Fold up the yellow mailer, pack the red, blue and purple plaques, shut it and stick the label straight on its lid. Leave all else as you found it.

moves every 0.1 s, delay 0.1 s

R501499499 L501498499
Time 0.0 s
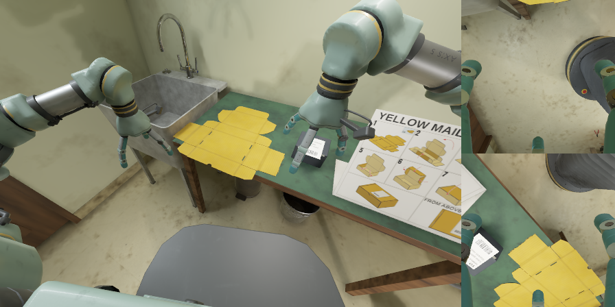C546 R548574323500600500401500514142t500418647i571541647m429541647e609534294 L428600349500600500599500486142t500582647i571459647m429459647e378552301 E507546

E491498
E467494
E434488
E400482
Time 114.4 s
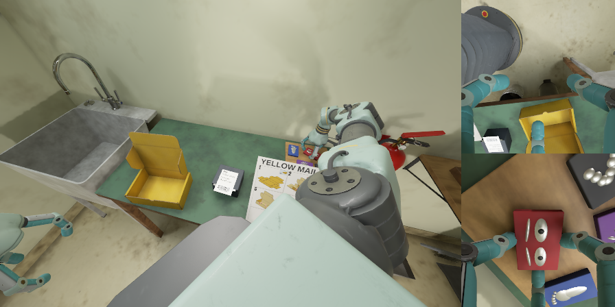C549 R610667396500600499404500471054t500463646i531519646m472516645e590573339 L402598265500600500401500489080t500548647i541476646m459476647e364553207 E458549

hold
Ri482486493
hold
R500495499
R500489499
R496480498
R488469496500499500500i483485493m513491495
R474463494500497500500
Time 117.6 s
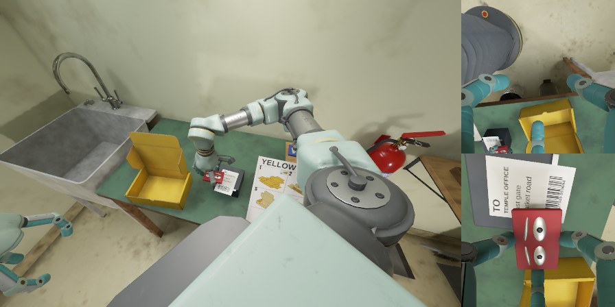C549 R477642340500600500434500425054t500462646i532517646m473515645e544571356 L402598265500600500401500489080t500548647i541476646m459476647e365552207 E458549

R451506442500497500500t500517495
R451506454500498500500
R457506466
R470504478m508492497
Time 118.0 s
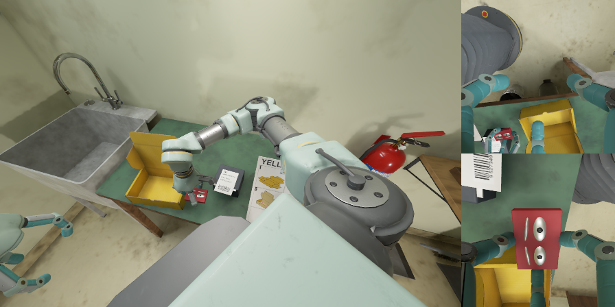C549 R461644321500600500437500422054t500462646i532517646m473515645e522577354 L402598265500600500401500489080t500548647i541476646m459476647e365553207 E458549

R484502488
hold
hold
hold
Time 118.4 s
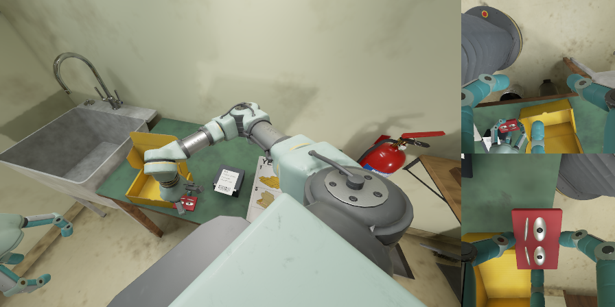C549 R453646315500600500437500422054t500462646i532517646m473515645e514579351 L403598265500600500401500489080t500548647i541476646m459476647e365553207 E458549

hold
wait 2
R501498500
R502498501i484483493m507492497
hold
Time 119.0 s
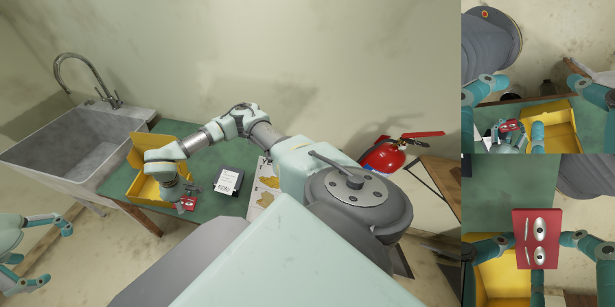C549 R453646315500600500437499422054t500462646i532517646m473515645e513580351 L403598265500600500401500489080t500548647i541476646m459476647e365553207 E458549

hold
R501499500
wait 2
R490499503
R478499506t501517495m506493498
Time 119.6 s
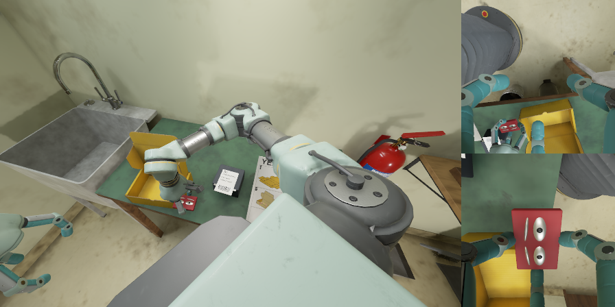C549 R453646316500600500437499422055t500462646i532517646m472514645e514579352 L403598265500600500401500489080t500548647i541476646m459476647e365553207 E458549

R460499512
R447500518
R439501525
R438501532
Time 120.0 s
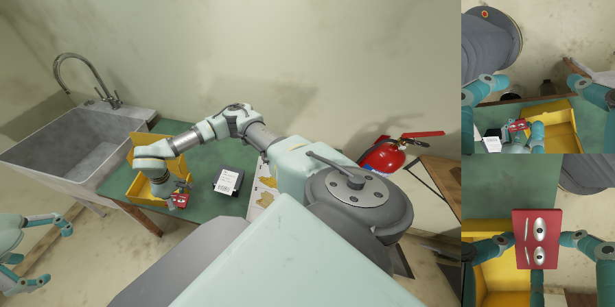C549 R443646319500600499437500422055t500462646i532517646m472514646e506579349 L402598265500600500401500489080t500548647i541476646m459476647e365553207 E458549

R444502538
R453505542
R469513542
R484522538
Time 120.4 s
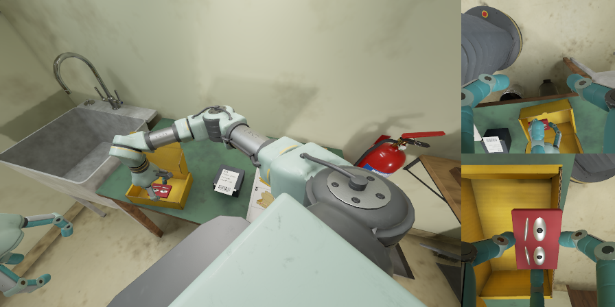C549 R424647331500600499437500422055t500462646i532517646m472514646e493577343 L403598265500600500401500489080t500548647i541476646m459476647e365552207 E458549

R495533527
R501541516
R502541507
R502537502
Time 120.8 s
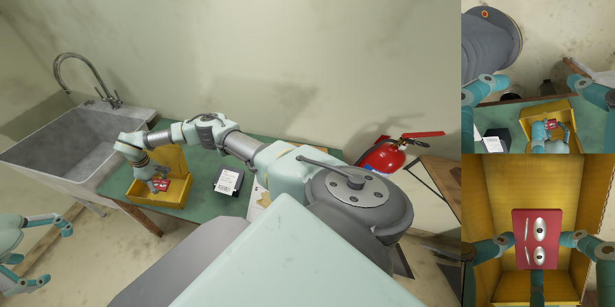C549 R419657341500600499437499422055t500462646i532517646m472514646e488582339 L403598265500600500401500489080t500548647i541476646m459476647e365552207 E458549

R501527500
R502517499t501513497i487489495m504494498
R502508499t500504499i496495499m502498499
Rt500499500i501500500m499500500
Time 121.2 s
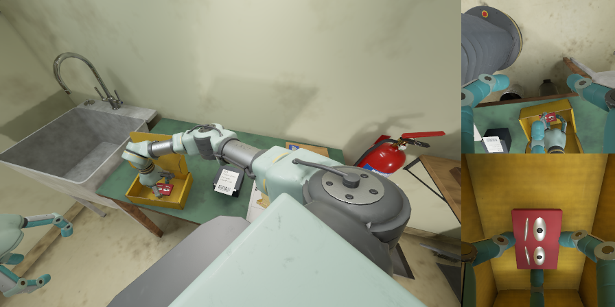C549 R420668342500600499437500422055t500462646i532517646m472514646e487588335 L403598265500600500401500489080t500548647i541476646m459476647e365553207 E458549

Rt500498500i502500500m499501500
Rt500498500i503501500m497502500
Rt500497500i504501500m496503500
Rt500495500i505503500m493506500
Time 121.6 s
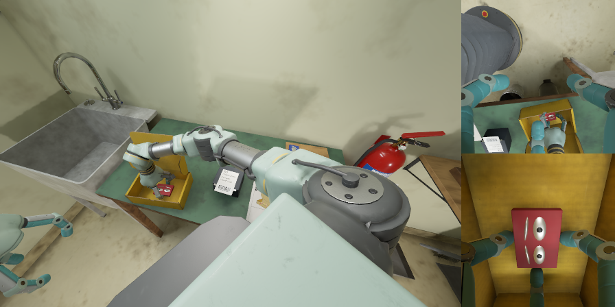C549 R419669342500600500437500422060t500459646i534519646m470515646e487588335 L403598265500600500401500489080t500548647i541476646m459476647e365553207 E458549

Rt500497500i503503500
Rt500500501m495504500
R502499500m497502501
Rt500501500
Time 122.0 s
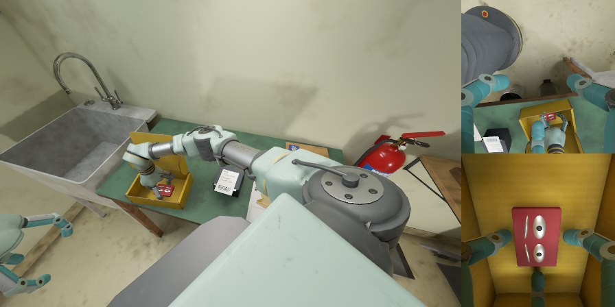C549 R419669342500600500437500422071t500455646i538521646m464520646e487588335 L403598265500600500401500489080t500548647i541476646m459476647e365553207 E458549

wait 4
R502498499
hold
hold
hold
R502488500t500499500i502501500m499501500
R502477499
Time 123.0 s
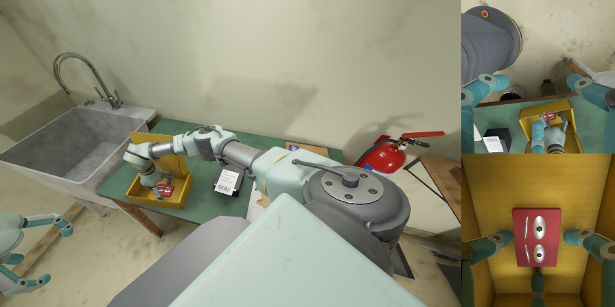C549 R420669342500600500437500422072t500456646i538522646m462521647e487588335 L403598265500600500401500489080t500548647i541476646m459476647e365553207 E458549

R501460496t500499500
R502449491
R507447476
R516452461
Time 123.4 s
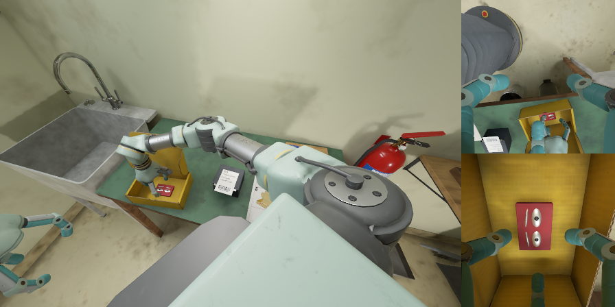C549 R419656340499600500437500422074t500455646i539522646m461522647e489583339 L403598265500600500401500489080t500548647i541476646m459476647e365553207 E458549

R531466449
R546478445
R562489452
R573493463
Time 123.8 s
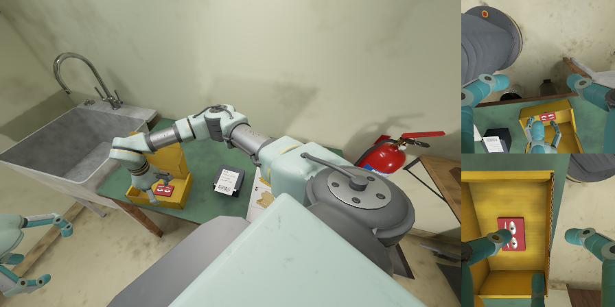C549 R429646324499600500437500422074t500455646i539522646m461522647e495577345 L403598265500600500401500489080t500548647i541476646m459476647e365553207 E458549

R580495480
R582495495499502499500
R579494515500506499500
R573493534500510499500
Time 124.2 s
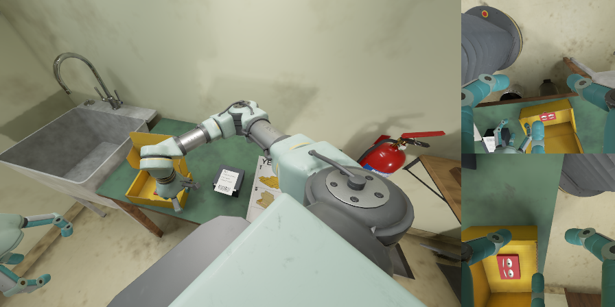C549 R454644318499600500436500423074t500455646i539522646m461522647e512578352 L403598265500600500401500489080t500548647i541476646m459476647e365553207 E458549

R565493553500514500500
R558494565499518500500e578484507
R554495572499521500500
R553496574500524499500t500498500i501501500m498501500
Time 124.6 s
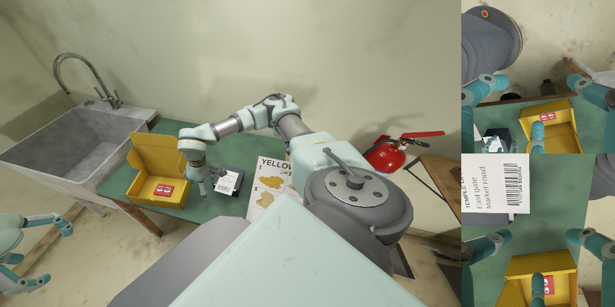C549 R475642335499600500425499434074t500455646i539522646m461522647e538575356 L402598265500600500401500489080t500548647i541476646m459476647e365553207 E458549

R557497572500526499500
R560497569500528500500m499501500
R564498567500530500500
R566498565501531500500
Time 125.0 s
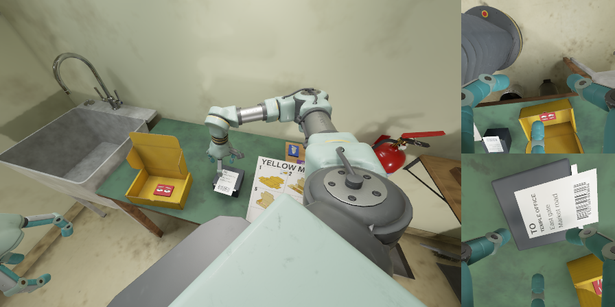C549 R493642358500600499409499459077t500453646i540523646m460523647e560570354 L402598265500600500401500489080t500548647i541476646m459476647e365553207 E458549

R569500560501531499500
R572501554501530499500
R578503543500529500500
R583503534501529500500
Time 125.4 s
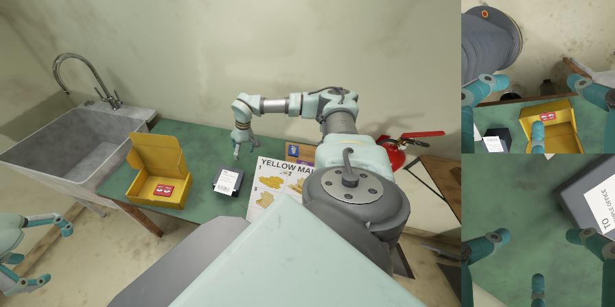C549 R516642378500600499400500493077t500453646i540523646m460523647e576567349 L402598265500600500401500489080t500548647i541476646m459476647e364553207 E458549

R587504526501529500500
R589505523501530500500
R588507522500531500500
R586509522500531499500
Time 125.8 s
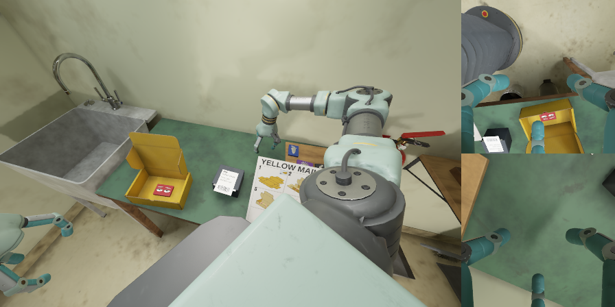C549 R544645387499600500403499526077t500453646i540523646m460523647e590563341 L402598265500600500401500489080t500548647i541476646m459476647e364553207 E458549

R583511522500532499500
R579513521500531499500
R572514520501527500500
R564515520501521500500
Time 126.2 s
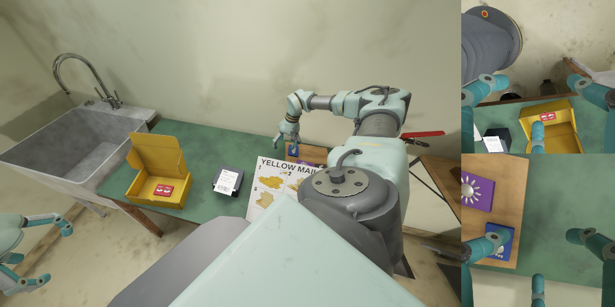C549 R571649394500600499419500558077t500453646i540523646m460523647e596560336 L402598265500600500401500489080t500548647i541476646m459476647e364553207 E458549

R551513517501515500500
R538511513501510499500
R522506508501506499500
R510502503
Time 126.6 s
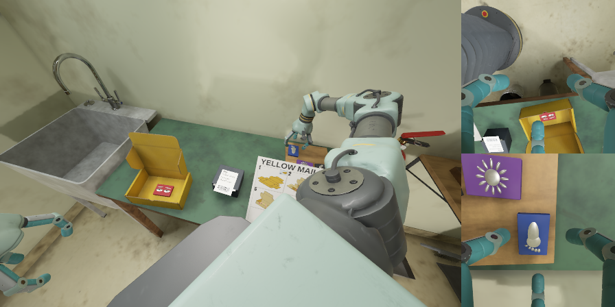C549 R587654400499600500430500571077t500453646i540523646m460523647e595563336 L402598265500600500401500489080t500548647i541476646m459476647e364553207 E458549

hold
hold
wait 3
R499498498
R498498497
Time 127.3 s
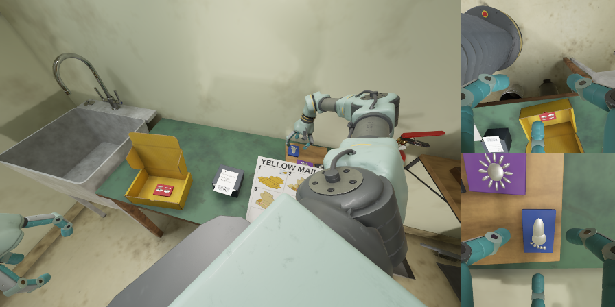C549 R589654401500600500431500572077t500453646i540523646m460523647e594564337 L402598265500600500401500489080t500548647i541476646m459476647e364553207 E458549

hold
hold
hold
hold
R501504501
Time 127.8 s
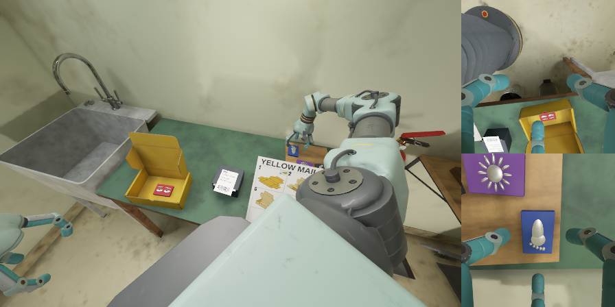C549 R588654400500600500431500572077t500453646i540523646m460523647e595564337 L402598265500600500401500489080t500548647i541476646m459476647e364553207 E458549

R502510503
R502518505500501500500
R502522505
R502524503
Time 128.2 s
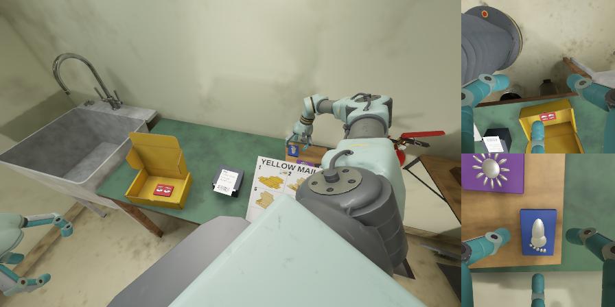C549 R589658402500600500431500573077t500453646i540523646m460523647e593566338 L402598265500600500401500489080t500548647i541476646m459476647e364553207 E458549

R501523501
R500518499
R500512499
R500506498
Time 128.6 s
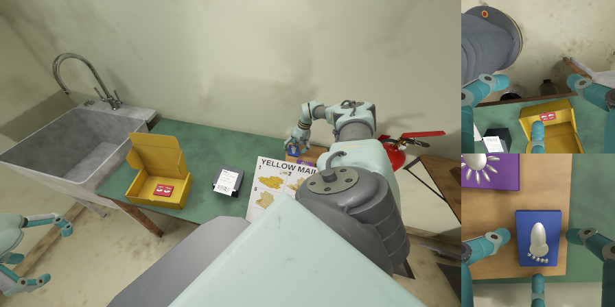C549 R589666402500600500432500573077t500453646i540523646m460523647e588572340 L402598265500600500401500489080t500548647i541476646m459476647e364553207 E458549

hold
hold
Rt500504500i496498500m504498500
Rt500512500i490494500m510494500
Rt500512500m510494500
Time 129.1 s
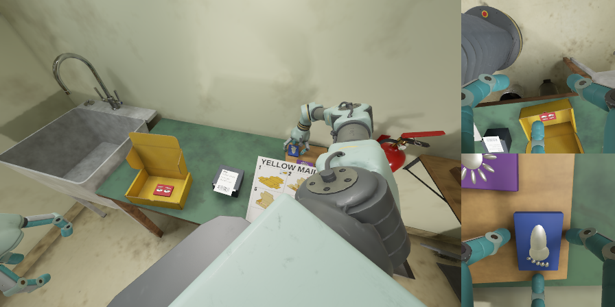C549 R589667403500600500432500573076t500454646i540523646m460523647e587574340 L402598265500600500401500489080t500548647i541476646m459476647e364553207 E458549

Rt500501500i498499500m502499500
Rt500505498i492495498m507496498
Rt500512496i484489495m514492495
Rt500517495i480487493m520489493
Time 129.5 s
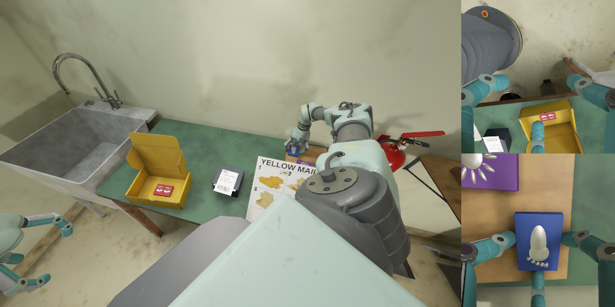C549 R589667403500600500432500573061t500461646i533520646m467519646e587574340 L402598265500600500401500489080t500548647i541476646m459476647e364553207 E458549

Rm517490494
hold
Ri483487494m514492495
Ri483486493
